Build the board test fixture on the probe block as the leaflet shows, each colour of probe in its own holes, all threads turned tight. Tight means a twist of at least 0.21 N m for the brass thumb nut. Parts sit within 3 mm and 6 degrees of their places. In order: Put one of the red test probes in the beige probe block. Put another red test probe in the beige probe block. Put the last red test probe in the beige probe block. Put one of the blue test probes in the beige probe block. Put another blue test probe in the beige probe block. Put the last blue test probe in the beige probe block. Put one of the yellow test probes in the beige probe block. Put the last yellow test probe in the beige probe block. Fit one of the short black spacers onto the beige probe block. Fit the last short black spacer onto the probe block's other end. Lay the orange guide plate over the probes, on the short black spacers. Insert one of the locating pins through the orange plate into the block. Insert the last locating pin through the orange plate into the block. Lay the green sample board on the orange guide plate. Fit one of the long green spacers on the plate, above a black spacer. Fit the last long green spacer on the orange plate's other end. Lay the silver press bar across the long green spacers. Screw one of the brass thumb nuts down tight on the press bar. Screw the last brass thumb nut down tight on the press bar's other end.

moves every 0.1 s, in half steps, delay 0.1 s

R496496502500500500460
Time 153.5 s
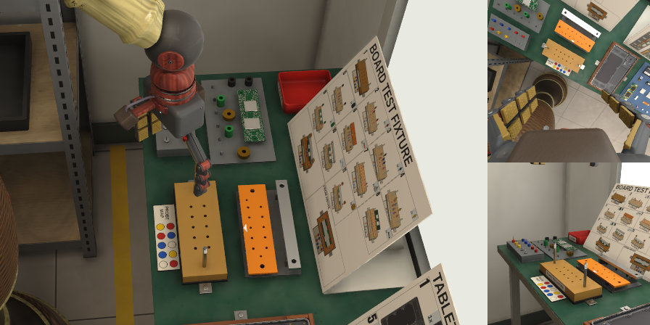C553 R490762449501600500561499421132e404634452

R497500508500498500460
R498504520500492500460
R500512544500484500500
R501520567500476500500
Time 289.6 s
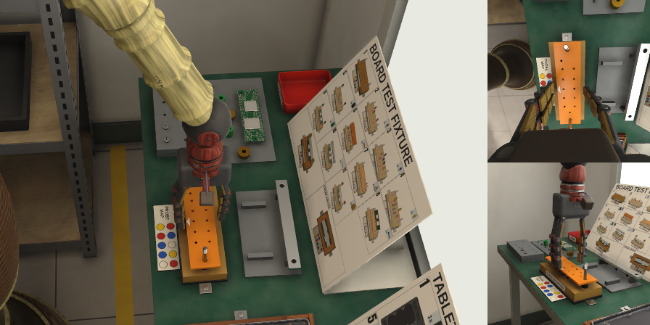C553 R503820466500600500599500513064e443663460

R479438553500500500460
R473462577
R468484592
R464502597501500502460
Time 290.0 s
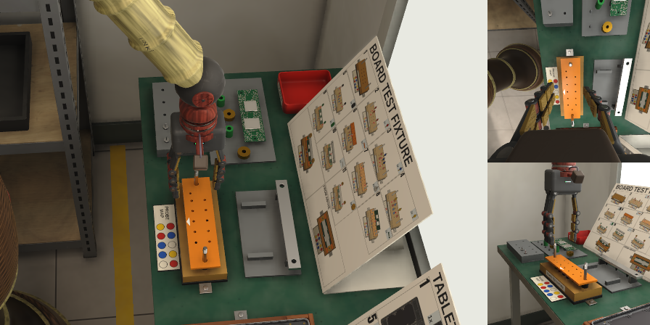C553 R498809479500600499599500512059e435657467

R464512597503500501464
R463520595
R465524594
R466530591500500500500
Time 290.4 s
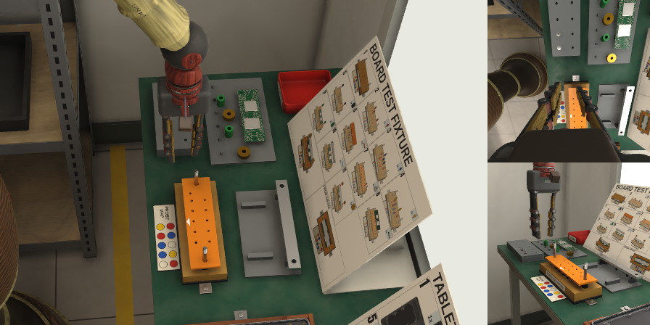C553 R490813500500600500599500512025e434659479

R468536586
R473540568
R480536550
R489528525
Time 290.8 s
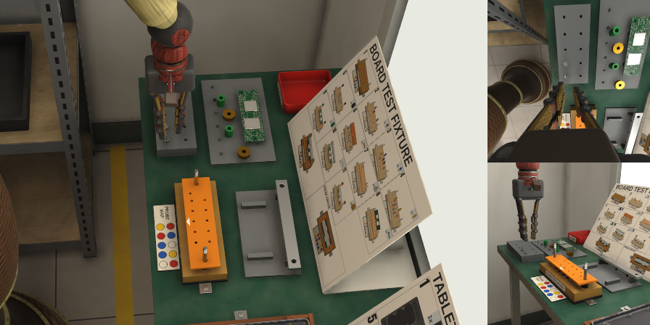C553 R484821518500600499599500512019e434665490

R497520508
R499510498
hold
hold
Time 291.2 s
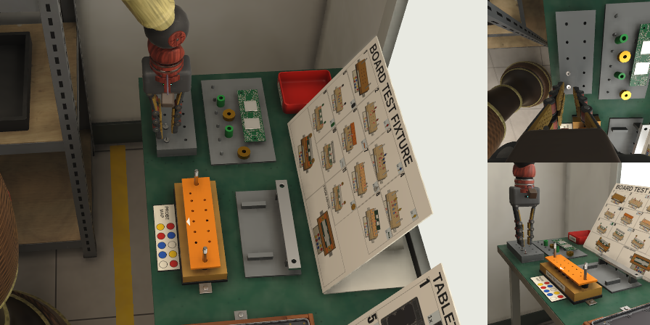C553 R483825520500600499599500512019e436667491

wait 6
R499498498
hold
hold
hold
R498506496
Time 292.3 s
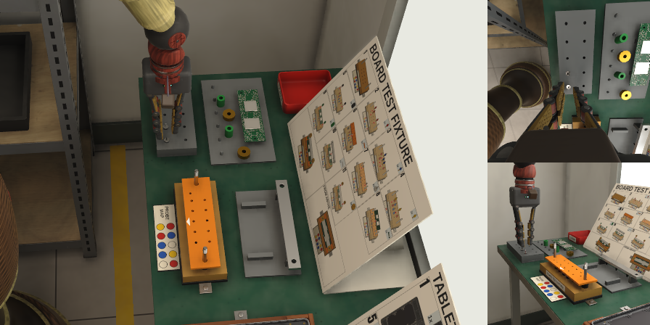C553 R483825520500600500599500512019e436667491

R500516496
R501526497
R499530498
R499524498
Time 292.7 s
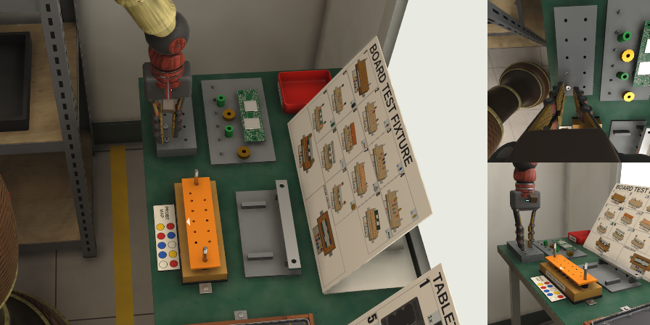C553 R484830520500600500599500512019e439671492

R499514498
R499504498
hold
hold
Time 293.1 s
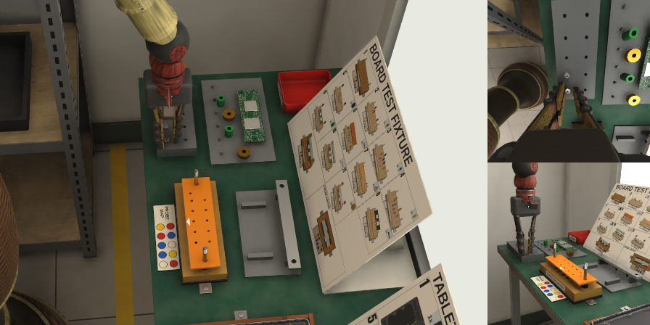C553 R484833520500600500599500512019e439672493

R497500499500500500481
hold
hold
hold
hold
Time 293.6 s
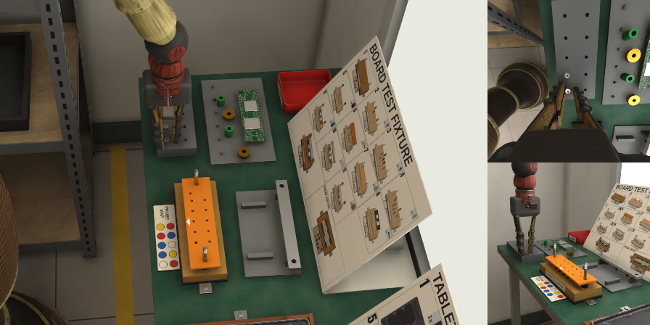C553 R484833520501600500599499512016e439672493

hold
hold
hold
hold
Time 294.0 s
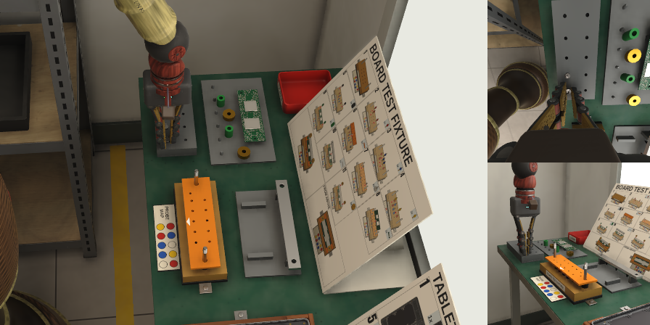C553 R484833520500600500599500512009e439673493

hold
R499484498
R500466496
R503438492500502500500
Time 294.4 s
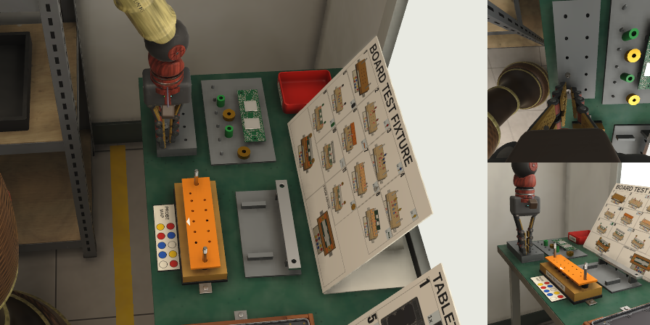C553 R484830519500600500599500512009e438670492

R505418482500504500500
R511410460501504502500
R516416436501506502500
R524430420
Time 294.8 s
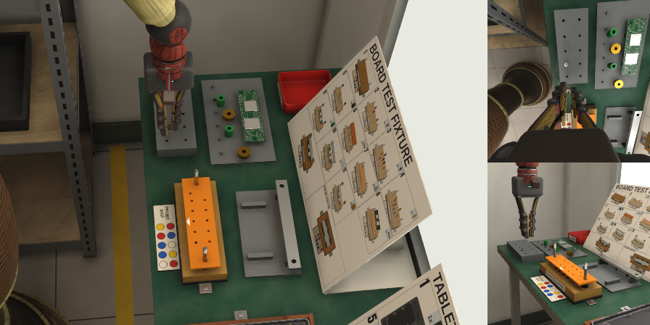C553 R486812511500600501600500509009e431658483

R528442409498506501500
R530456404498506501500
R528462400498506501500
R528470398498506501500
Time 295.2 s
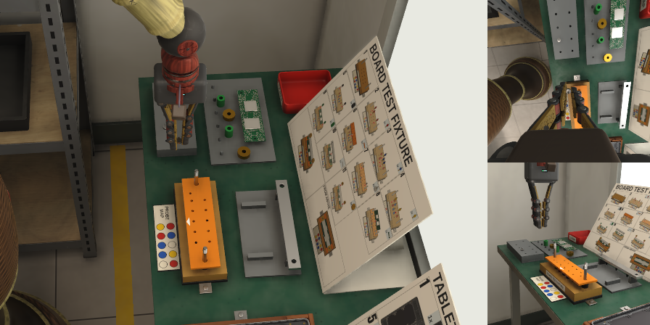C553 R492802491500600501600500505009e429652470

R529476396497506499500
R530486393
R530492395497504499500
R530500395498506501500
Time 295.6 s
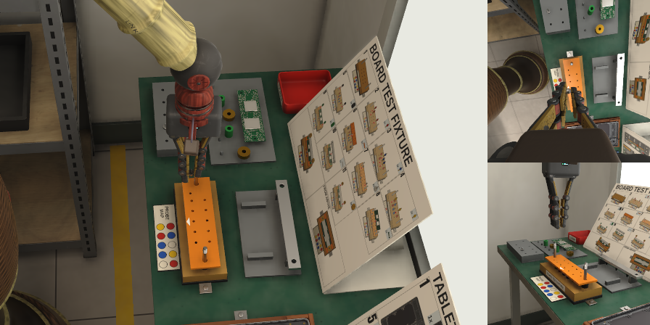C553 R499799468500600501600500501009e430651459

R528510400497506499500
R523524418497504499500
R514540442497504499500
R507560471
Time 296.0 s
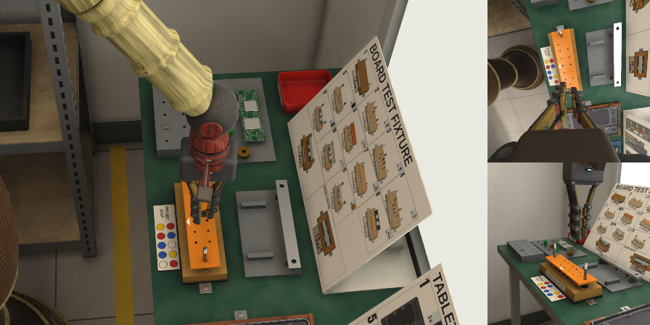C553 R505804450499600501600501498009e437656451

R500576491
R497578499
R496568500
R497546499
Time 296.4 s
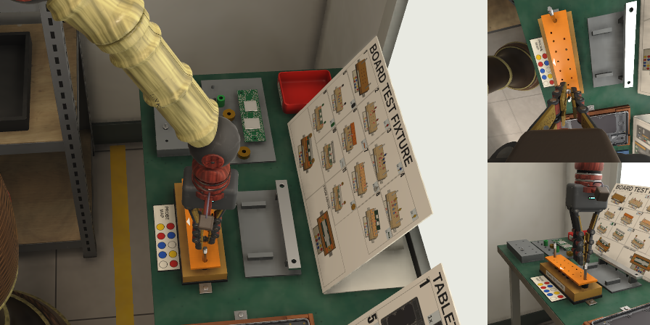C553 R505821449499600500600501497009e446665450

R498526501
R496510502
hold
hold
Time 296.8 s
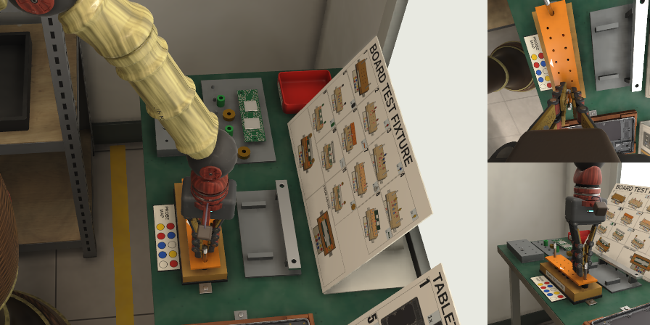C553 R505825449500600500600500497009e447668450

hold
hold
hold
R496496502
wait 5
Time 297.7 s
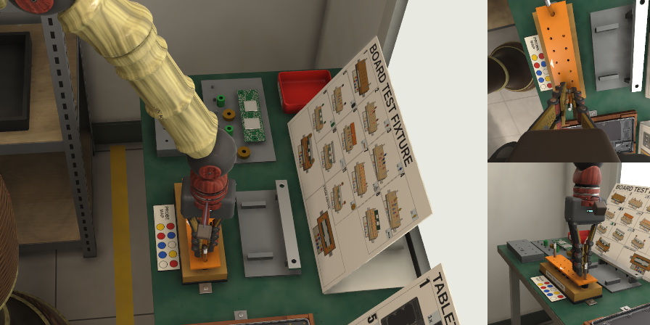C553 R505825449500600500600500497009e447668450

hold
R498498501
R498500501
R498502501
R498502501
R496502502
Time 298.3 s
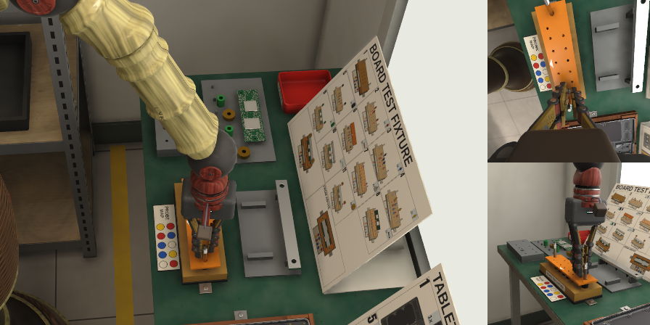C553 R505826449500600500600500497009e448669450

R496504500
hold
hold
hold
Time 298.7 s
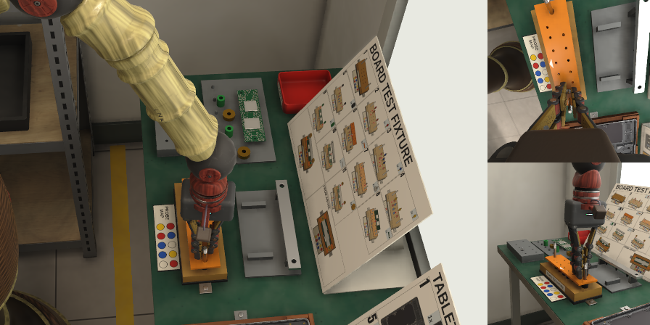C553 R505827449500600500600500497009e448669450

hold
hold
R498498501
R498500501
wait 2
R498498501500500500510
R498498501500500500505
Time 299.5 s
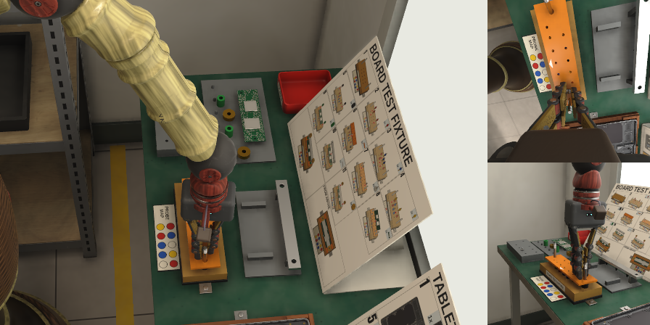C553 R505827449500600500600500497009e449669450

hold
hold
hold
hold
hold
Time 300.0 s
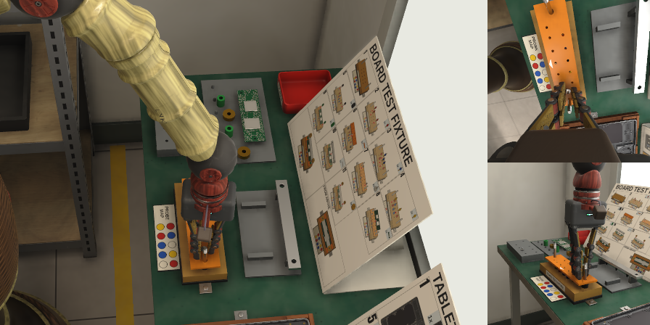C553 R505827450500600500600500497013e449669450

hold
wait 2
R497486499
R497470499
R498444501
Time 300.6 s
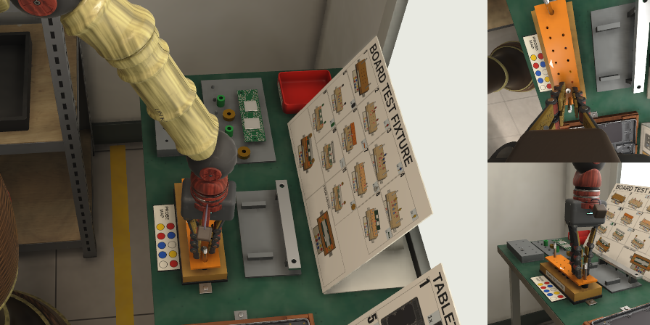C553 R505824449500600500600500497014e447668450

R496424502
R497422503
R496434511500500500505
R489454535500498500500
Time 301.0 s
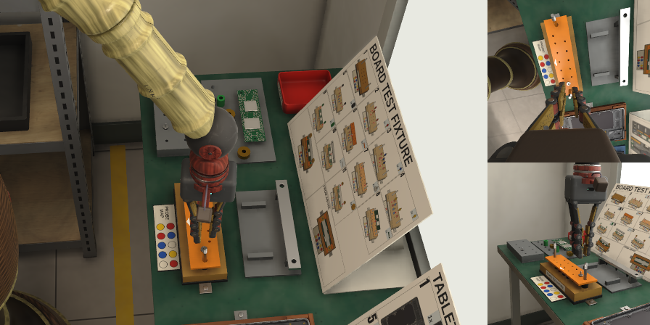C553 R505809451501600500600499497014e439658451

R481470565501496502500
R473488588501494502500
R473498597500494500500
R469506599500496500500
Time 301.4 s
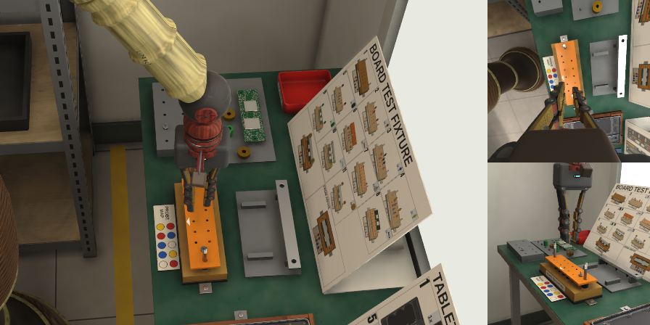C553 R500806468500600500600500501019e435655460

R471508598500496500500
R470512596503494501500
R470516596503494501500
R471518598502496499500
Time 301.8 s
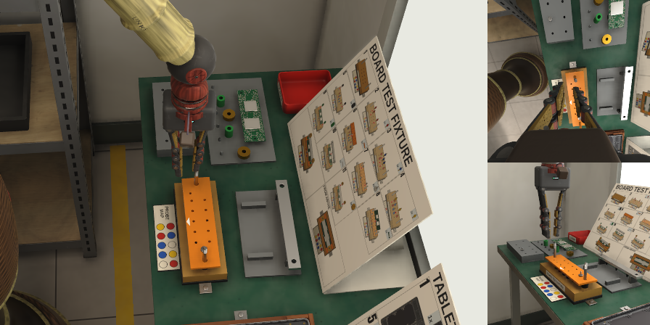C553 R494809489500600499600500505019e434656471

R471520598502496499500
R470524596502494499500
R472526595503494501500
R473528593503494501500
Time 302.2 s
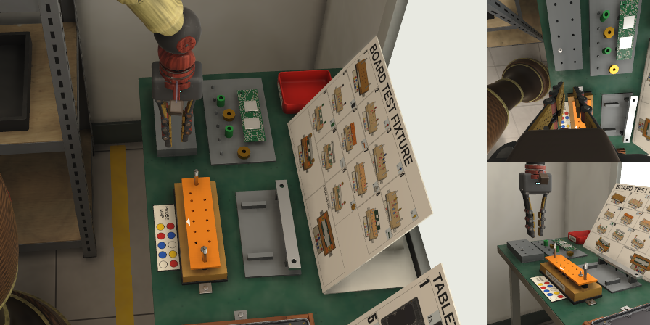C553 R487815511500600499600500508019e433660484

R475532587502494499500
R478532571502496499500
R484530553
R491524528503498501500
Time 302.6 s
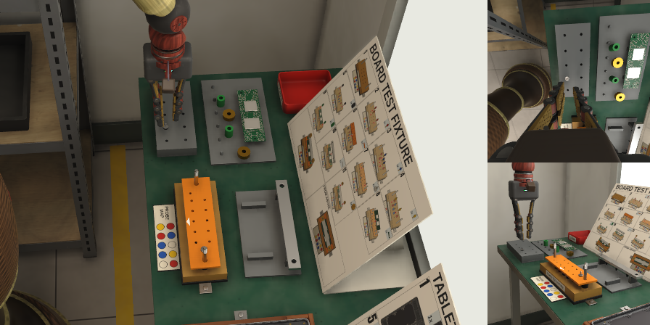C553 R483822527500600499599500511019e434666494

R498518510
hold
R499500498
hold
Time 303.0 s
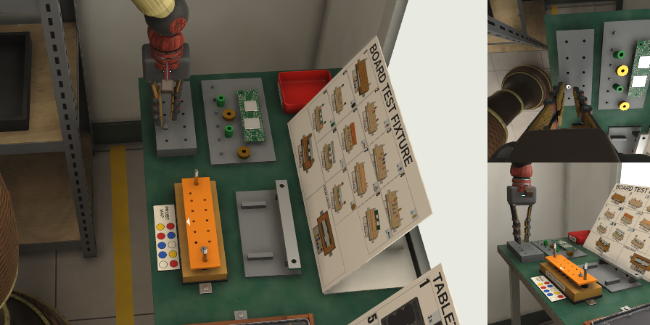C553 R482825529500600500599500512019e435668496

hold
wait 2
R500498496
R502498495
hold
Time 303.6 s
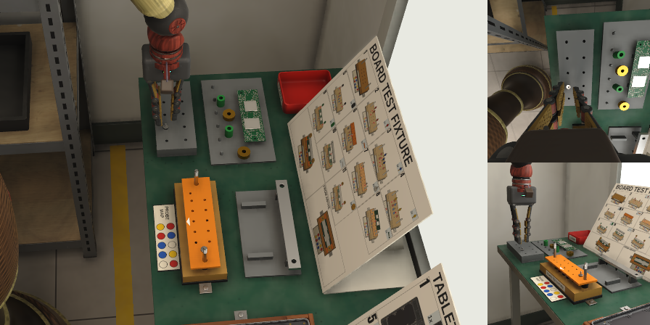C553 R482825529500600500599500512019e435668496

R499496498
hold
hold
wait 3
R499506498
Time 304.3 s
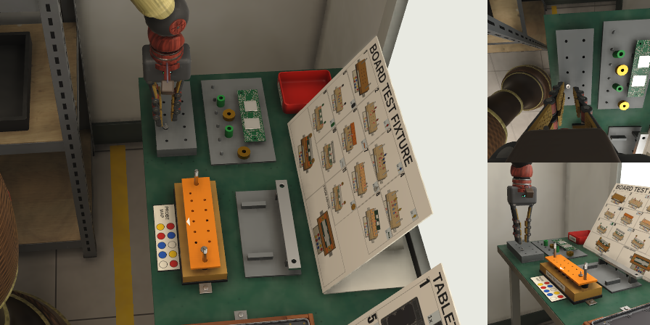C553 R483825529500600500599500512019e435668496

R499516498
R497526499
R497530499
R497524499
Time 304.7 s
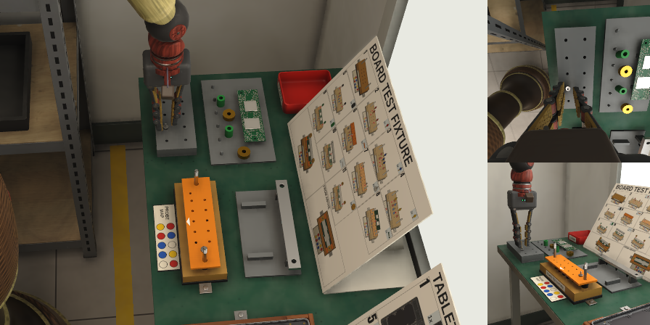C553 R483831529500600500599501512019e437672497

R499514498
R498506496
R498500496
hold
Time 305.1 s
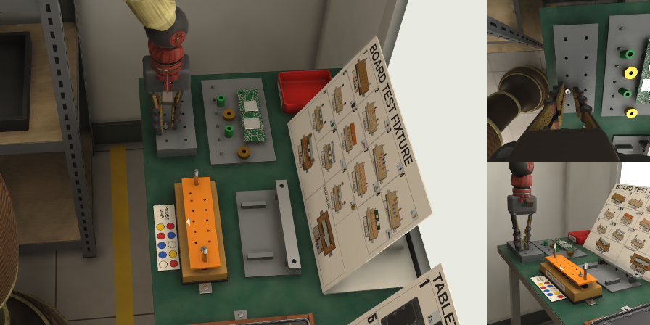C553 R483833529500600500599500512019e438674498

R498500496500500500481
hold
hold
hold
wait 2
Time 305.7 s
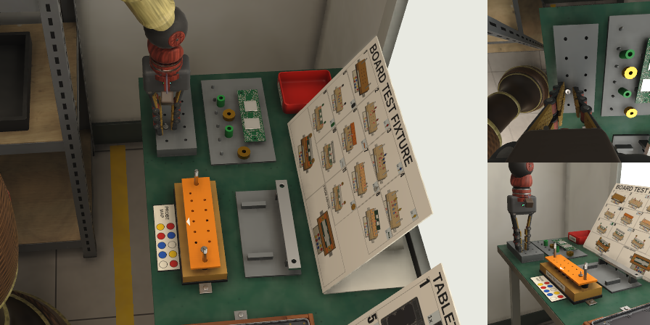C553 R483833529500600500599500512013e438674498

hold
hold
hold
hold
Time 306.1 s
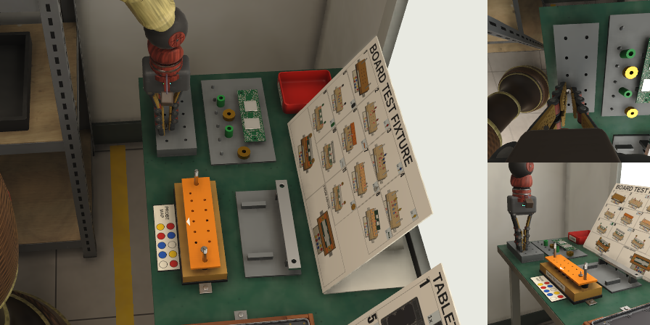C553 R482833529500600500599500512009e438674498

R499484498
R499466498
R503438492
R505418481
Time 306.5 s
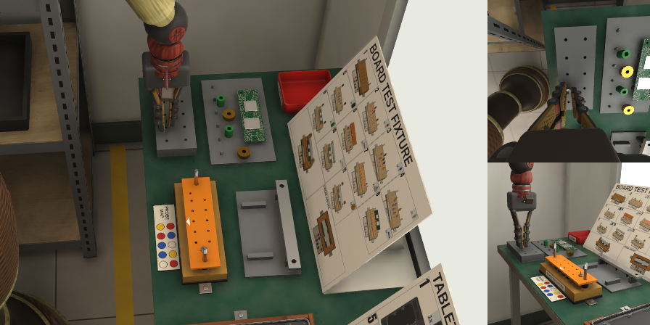C553 R483826528500600500599500512009e435669496

R513410459
R518418437
R524430420
R528442409
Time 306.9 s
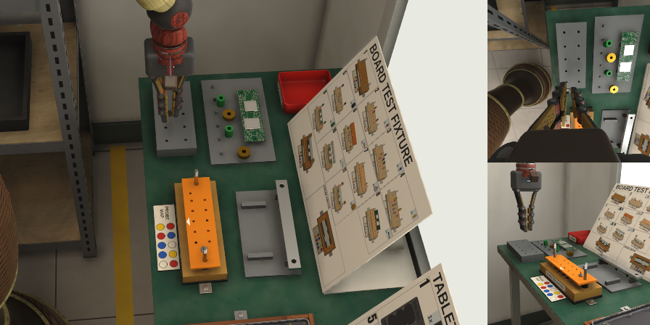C553 R486809516500600501599500512009e430657484

R530452404
R531462401498498501500
R532474399
R528488400
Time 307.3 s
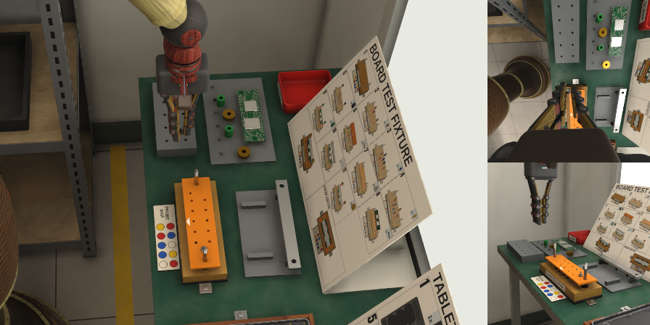C553 R493801495500600501599500513009e429652472

R523510418
R517532440
R508560468
R500578489
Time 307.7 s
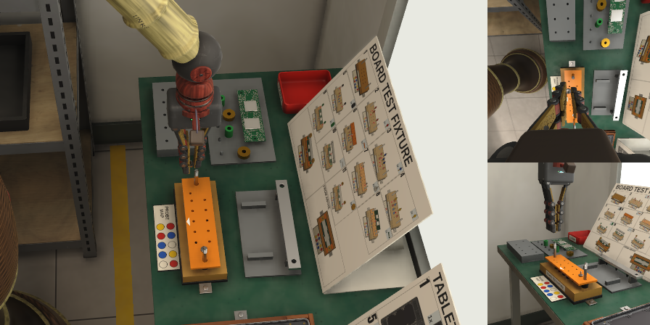C553 R497808482499600501599501513009e435656467

R498578501
R498566501
R497546499
R497526499
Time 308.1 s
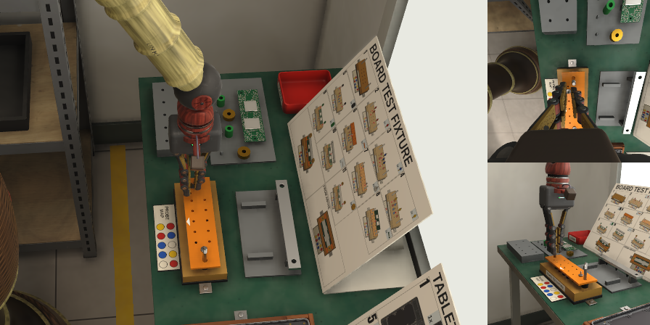C553 R498823481499600500599501513009e443665469

R496510500
hold
hold
hold
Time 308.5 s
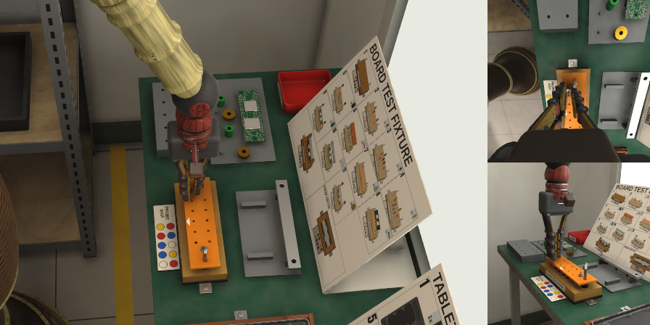C553 R498825481500600500599500513009e444667469

hold
hold
R496496502
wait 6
R499498503
R497500503
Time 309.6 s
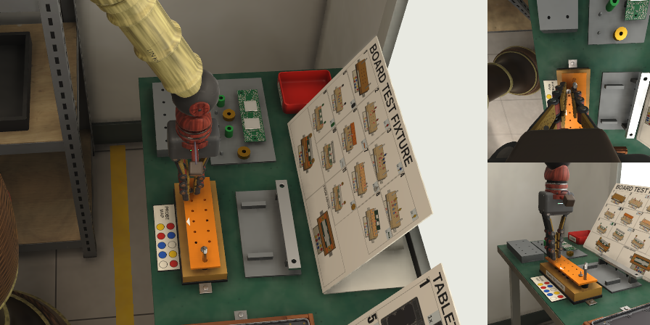C553 R497825482500600500599500513009e444667469

R496500502
R498502501
R498504501
R497504499
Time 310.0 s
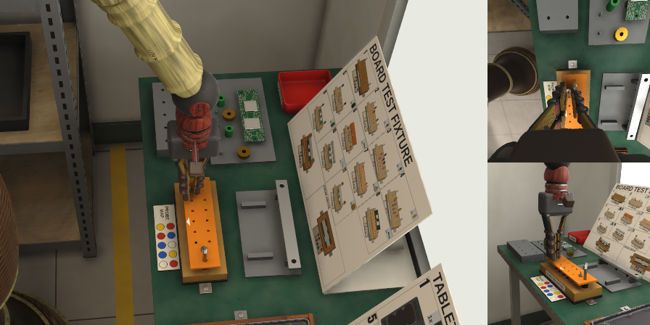C553 R497826482500600500599500513009e444667469

hold
hold
hold
R498498501
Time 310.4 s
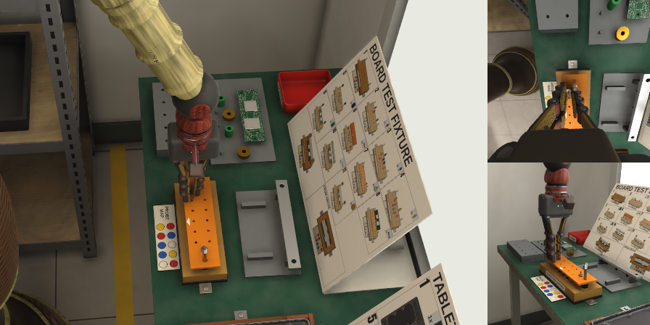C553 R497827482500600500599500513009e445668469

R498500501
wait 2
R498498501500500500510
R498498501500500500505
hold
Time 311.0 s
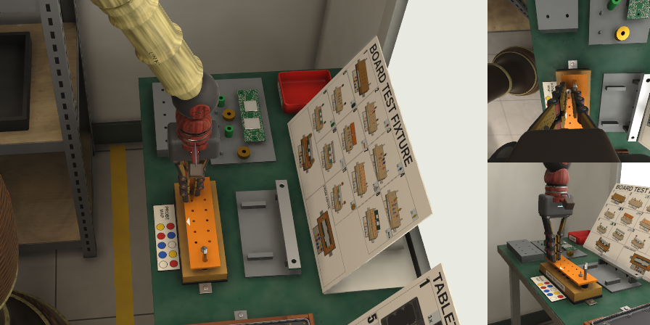C553 R497827482500600500599500513009e445668469

hold
hold
R497500499500500500493
hold
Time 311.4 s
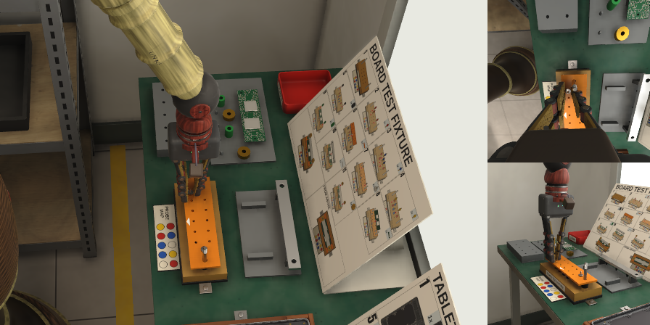C553 R498827482500600500599500513012e445668469

Re511498504
hold
hold
R497486499
